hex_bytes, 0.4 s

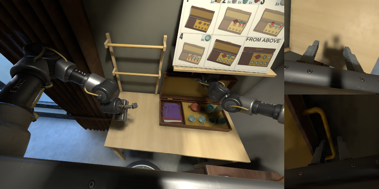R 415 460 555, 9 16 98, 2 -99 16, 28. L -86 590 319, 24 92 31, -9 34 -94, 60. Base. Head 5 52. Camera 758, 0 78 62, 100 0 0

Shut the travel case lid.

8007FA802800800800D0E800800800800800800737800800800800800
